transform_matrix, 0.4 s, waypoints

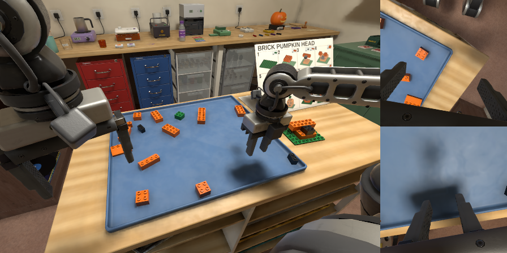R 300 -401 859, 0 0 -100, -24 -97 0, 37. L 342 -9 998, 0 0 -100, 0 100 0, 110. Base. Camera 112 -47 1223, 65 -43 -62, -55 -84 0
right matrix: 0.971 -0.238 0.004 0.300 -0.238 -0.971 -0.004 -0.401 0.005 0.003 -1.000 0.859; gripper: 0.037
left matrix: -1.000 0.000 0.000 0.342 0.000 1.000 0.001 -0.009 0.000 0.001 -1.000 0.998; gripper: 0.110
base: 0.000 0.000 0.000

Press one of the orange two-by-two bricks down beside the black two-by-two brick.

right matrix: 0.984 -0.179 0.000 0.308 -0.179 -0.984 -0.004 -0.240 0.001 0.004 -1.000 0.850
left matrix: -1.000 0.000 0.000 0.342 0.000 1.000 0.000 -0.009 0.000 0.000 -1.000 0.997
